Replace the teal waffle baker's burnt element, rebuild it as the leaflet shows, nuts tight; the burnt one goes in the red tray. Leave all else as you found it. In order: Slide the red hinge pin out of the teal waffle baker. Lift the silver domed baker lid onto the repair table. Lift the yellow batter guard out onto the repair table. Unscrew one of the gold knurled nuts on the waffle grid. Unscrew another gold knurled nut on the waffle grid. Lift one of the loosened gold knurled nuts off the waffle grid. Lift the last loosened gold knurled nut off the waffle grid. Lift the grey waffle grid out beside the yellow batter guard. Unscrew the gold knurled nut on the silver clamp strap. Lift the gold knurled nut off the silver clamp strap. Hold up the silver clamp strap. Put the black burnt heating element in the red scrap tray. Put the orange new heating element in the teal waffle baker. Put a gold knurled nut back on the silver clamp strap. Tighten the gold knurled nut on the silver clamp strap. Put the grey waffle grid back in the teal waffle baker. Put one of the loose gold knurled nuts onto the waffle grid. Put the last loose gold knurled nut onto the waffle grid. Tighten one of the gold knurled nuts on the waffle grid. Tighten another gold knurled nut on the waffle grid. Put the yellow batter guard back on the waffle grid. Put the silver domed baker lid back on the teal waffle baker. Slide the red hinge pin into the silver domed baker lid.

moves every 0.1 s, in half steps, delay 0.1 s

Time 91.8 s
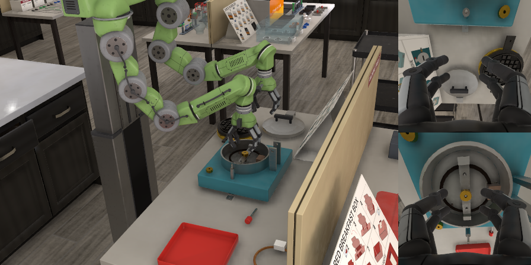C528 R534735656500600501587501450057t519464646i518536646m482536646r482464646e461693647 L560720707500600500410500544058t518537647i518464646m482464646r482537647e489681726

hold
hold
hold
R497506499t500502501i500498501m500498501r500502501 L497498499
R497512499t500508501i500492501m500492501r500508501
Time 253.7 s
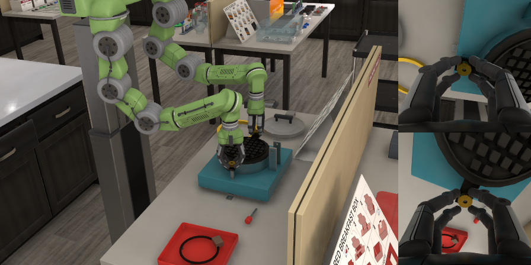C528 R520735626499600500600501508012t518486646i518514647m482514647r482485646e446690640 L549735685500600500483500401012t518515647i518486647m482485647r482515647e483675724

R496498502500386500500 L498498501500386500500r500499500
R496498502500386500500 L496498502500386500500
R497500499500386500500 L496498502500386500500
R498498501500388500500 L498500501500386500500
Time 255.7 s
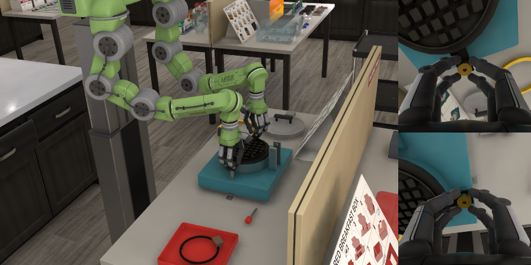C528 R520735626500600500447500415012t518486646i518514647m482514647r482486647e444676641 L549735685500600500431500572012t518514647i518486647m482486647r482514646e485691723

hold
hold
R496502502t500504500i500495500m500495500r500505500 L500502500501502502500t500495500i500505500m500505500r500495500
R496502502500502500500 L500502500501504502500
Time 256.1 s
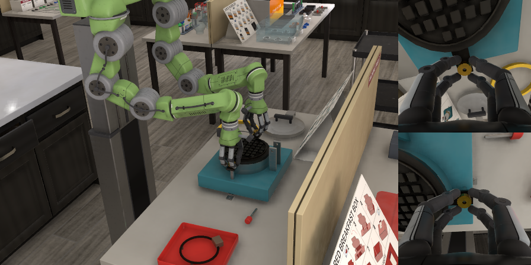C528 R520735626500600500452500412012t518486646i518514647m482514647r482486647e444676641 L549735685500600500427500568012t518514647i518486647m482486647r482514646e484691723

R498502501500504500500t500504500i500495500m500495500r500505500 Lt500495500i500505500m500505500r500495500
Rt500499500i500495500m500494500r500505500 L498500501500504500500t500495500i500506500m500506500r500495500
R497500499499504498500t500499500i500494500m500495500r500505500 Lt500494500i500506500m500506500r500495500
R496498500499512498500t500507497i500489495m500489495r500511495 L498500501500510500500t500498499i500502499m500502499r500498499
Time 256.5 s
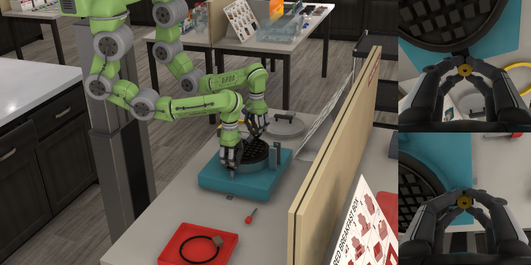C528 R520735626500600500450500413005t518488647i518509647m482508647r482491647e444676641 L549735685499600500429499570001t518508647i518492647m482492647r482509647e485691723

R498498501500548500500t500523488i500469480m500470480r500530480 L498500501500548500500t500485492i500522488m500521488r500479488
R498500501500588500500t500530483i500462471m500463471r500538471 L498500501500590500500t500470480i500541469m500540469r500459470
R499498503500610500500t500529482i500462469m500461468r500540468 L498498501500610500500t500466475i500547460m500545461r500454461
R498496501500612500500t500530479i500459465m500459465r500541465 L498496501499612498500t499466474i500545458m500545459r500454459
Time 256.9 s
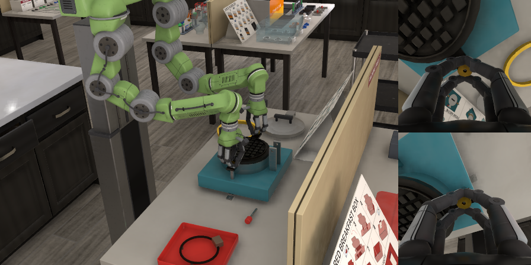C528 R520736626500600500418500443000t519494645i518504645m482503645r482496645e444678641 L549736685499600501465499594000t519503645i518497645m482498644r482504644e485690723

R498496501500614500500t500532475i500456459m500456459r500544459 L498496501499612498500
R498496501500614500500 L498496501500614500500
R498496501500614500500t499532476e504506500 L498496501500614500500m500545458
R499496498500614500500m500457460r500543461 L498496501500614500500
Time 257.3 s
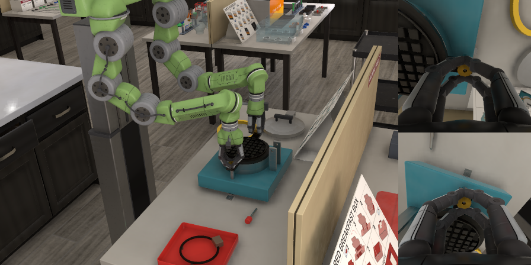C528 R520736626500600500402500521000t519495644i518504645m482503644r482497644e444681641 L549736685500600500544500590000t519502644i518497645m482498644r482503644e484688723

R497496499500614500500 L498496501500614500500i500546457e498478501
R497496499500612500500r500544460 L498496501500614500500
R497496499500614500500 L498498501499614498500i500547456
R497496499500614500500 L498498501499614498500r500454458
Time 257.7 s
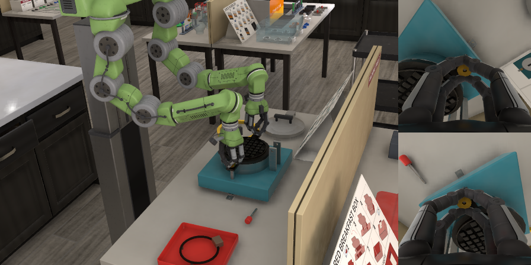C528 R520736626500600500449500586000t519495644i518504645m482503645r482497644e445683641 L549736685499600500596500528000t519502644i518495646m482498644r482504645e484684724

R497496499500614500500m500456459 L498496501499614498500r500454457
R497498499500614500500 L498496501500612500500m500543459
R497496499500614500500 L500498500502614499500i500548455
R496496500500614500500 L498498501499614498500
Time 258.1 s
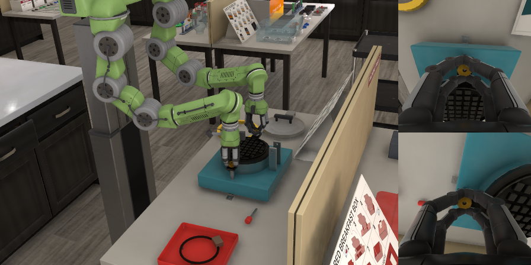C528 R520736626500600500529500596000t519495644i518504645m482504645r482497644e445686640 L549736685500600500586500449000t519502644i518494646m482499644r482505646e483681724

R496498500500614500500 L498498501499614498500
R496496500500614500500i500457460r500542461 L498498501500614500500
R496496500500614500500t500530477 L500498500500614500500r500452455
R497498499500614500500 L500498500500614500500
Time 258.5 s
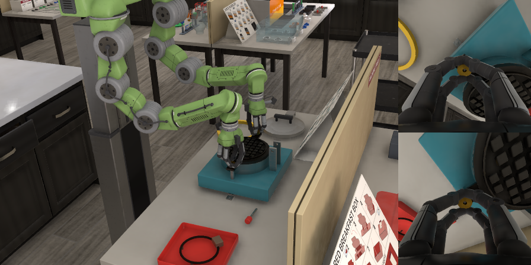C528 R520736626500600500590500543000t519496643i518503644m482505646r482498644e446689640 L549736685500600500520500402000t519502644i518493647m482500644r482507647e483678724

R497498499500614500500m500454457 L499498503499614498500m500542460
R497498499500614500500 L499496503499614498500t499473478i500549454
R497498499500614500500r500541462 L498498501500614500500m500542461e502478499
R497498499502606499500 L499498498500608500500i500550453
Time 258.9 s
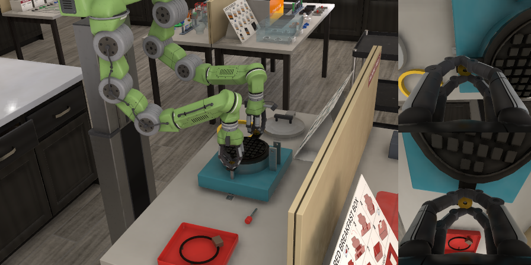C528 R520735626500600500593500464000t519495644i518504645m482506646r482499643e446692640 L549736685500600500442500418000t520497642i518493647m482500643r482508647e482675724

R496498500502570499500t499530478i500458461 L499498498500570500500
R497498499500528500500 L500498500500526500500
hold
R497498499 L497498499500500500500i500551452
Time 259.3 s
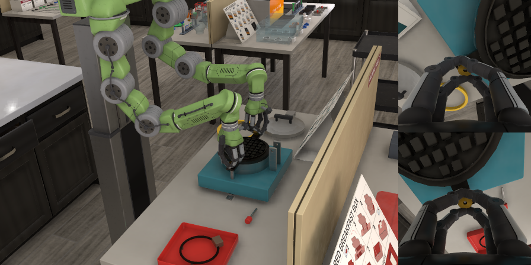C528 R520735626500600500571500429000t519496644i518502644m482505646r482500643e446693640 L549735685500600500414500448000t520497641i518492648m482501643r482507647e483672724

Rt499531477 Lt498474479
Ri500458462m500454458r500540464 Lt498474480i500551453m500540462r500452456
R497498499500500500500t499522486i500468475m500463472r500529477 L497500499500498500500t498484488i500541468m500530476r500461470
R497498499500498500500t499502497i500494494m500489492r500504496 Lt499505500i500514490m500503496r500488491
Rt499487503i500515502m500510500r500483504 L497500499500498500500t499521505i500492498m500482503r500509499
Rt499487503i500517503m500512500r500480505 Lt499522506i500489499m500479504r500511499
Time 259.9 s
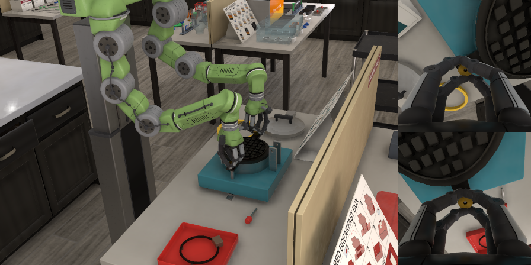C528 R520736626500600500572500431000t519492644i518503644m482509646r482500642e446693640 L550736686500600500415500448000t520498640i518491647m482501642r482510647e483672724

Ri500518503m500511501r500478505 Lt499523507m500479505
Rt500495501i500518504r500477505 L495498498t499513503m500487503
Ri500506501r500491501 Lt499503500m500495501
Ri500501500r500499500 Lm500499500
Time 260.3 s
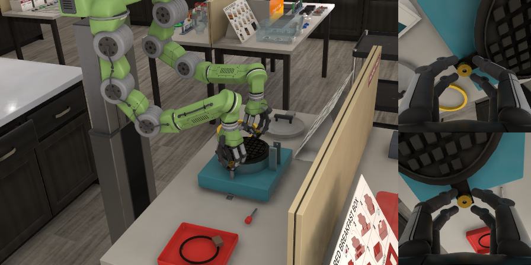C528 R520735626500600500572500430025t518480647i518521647m482519647r482478647e446693640 L549735685500600500415500448025t519522647i518481647m482480647r482520646e483672724

Rr500503500 Lt500498500
R499500503 Lt500499500
Ri500499500r500502500
hold
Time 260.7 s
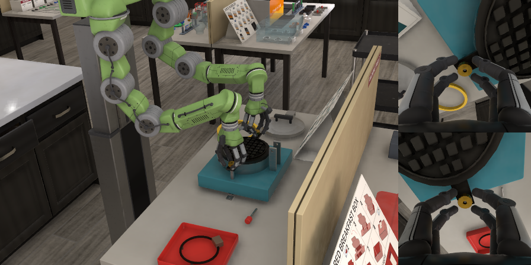C528 R520735626500600500572500430025t518480647i518521647m482520647r482479647e446693640 L549735685500600500415500448024t518520647i518480647m482480646r482520646e483672724

hold
R497492508500492500500t500495500i500505500m500505500r500495500 L498488501t500506500i500494500m500495500r500505500
R498484519500480500500t500489500i500510500m500511500r500489500 L499474503500498500500t500511500i500489500m500489500r500511500
R498472537500464500500t500485500i500515500m500516500r500484500 L502460513500492500500t500516500i500484500m500484500r500516500
R498466550500450500500t500483500i500518500m500518500r500482500 L504456525500482500500t500517500i500482500m500482500r500518500
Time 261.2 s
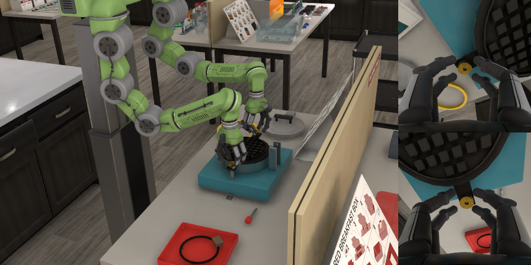C528 R520734628500600500576500435033t518475647i518524647m482524647r482476647e446693641 L549733685500600500415500447034t518525647i518476647m482476646r482524647e483672724

R497472566500434500500t500482500i500519500m500519500r500482500 L508468547500466500500t500518500i500481500m500481500r500519500e498502510
R498484577500422500500i500514500r500486500e497480517 L513486567500452500500t500512500e496512515
R498494590500408500500 L520502584500440500500
R499498601501398502500 L522512594501434502500
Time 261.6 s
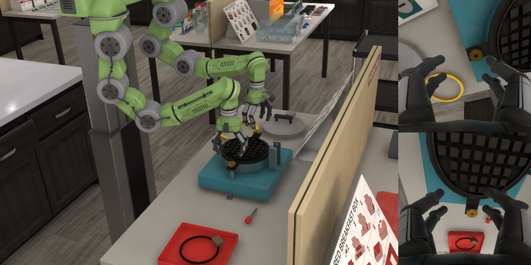C528 R520729641500600500597500476074t518454647i518545647m482545647r482455647e446689644 L552727694500600499429500429075t518546647i518455647m482455647r482545647e481671727

R499498606501392502500 L521524599501432502500
R501498605502390499500 L521530599502434499500
R499498606502390499500 L513536598502436499500
R497498606503390501500 L509538598502438499500
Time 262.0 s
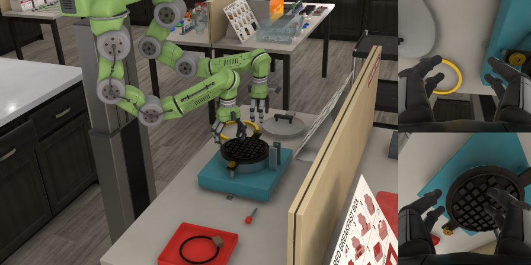C528 R520728662500600499586501550079t518452647i518547647m482547647r482452647e447687649 L556731715500600499471499404079t518548647i518452647m482452647r482548647e481674730

R496498605503392501500 L502538597502440499500
R498502604502392499500 L497538597502440499500
R498512604502392499500 L493538597502440499500
R497528602502394499500 L490538597502440499500
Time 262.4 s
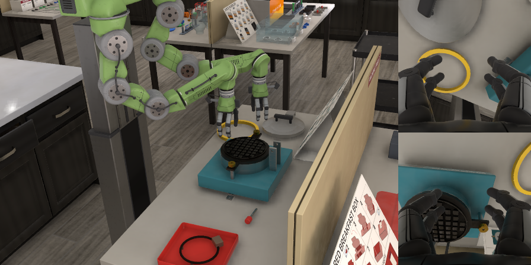C528 R520729682499600499534501594079t518452647i518547647m482547647r482452647e451683656 L558738733500600499510499400080t518548647i518452647m482452647r482548647e480679733

R497546597502398499500 L483540596503440501500
R498560590502404499500 L478540594503438501500
R497570584502410499500 L471542590504438498500
R499574579504416498500 L467542586504438498500
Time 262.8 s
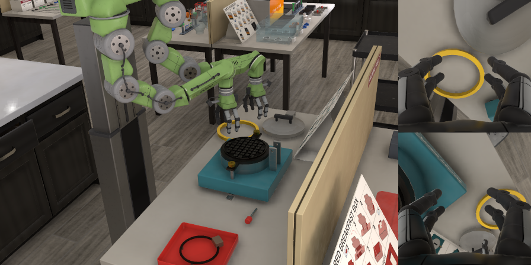C528 R520736703499600499459501591079t518452647i518547647m482547647r482452647e456682665 L555747753500600499552499414080t518548647i518452647m482452647r482548647e480682736

R497574566504432498500 L466538575502444499500
R497570548504448498500 L470532564502452499500
R498554528502468499500 L479522544502468499500
R498536514502482499500 L486512525503480501500
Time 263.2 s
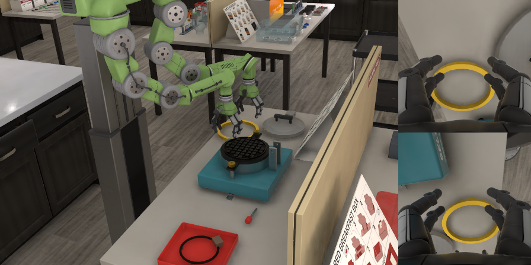C528 R520753720499600499414500552079t518452647i518548647m482547647r482452647e460682673 L548757772501600499585499447080t518548647i518452647m482452647r482548647e479686739

R500516504 L492504511
hold
hold
hold
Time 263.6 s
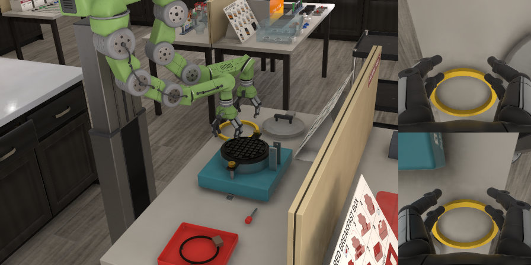C528 R520758723499600499410500544079t518452647i518548647m482547647r482452647e461682675 L547759776500600500589500455080t518548647i518452647m482452647r482548647e479686739

hold
R497500499
R498500496
R497500495
hold
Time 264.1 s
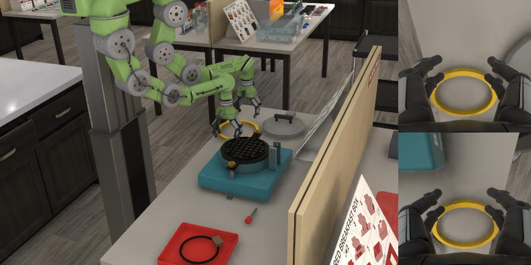C528 R520758722499600499411500545079t518452647i518548647m482547647r482452647e461682675 L547759776500600500589500455080t518548647i518452647m482452647r482548647e479686739

hold
hold
R497508499 L495508498500498500500
R497520499502498499500 L495518498
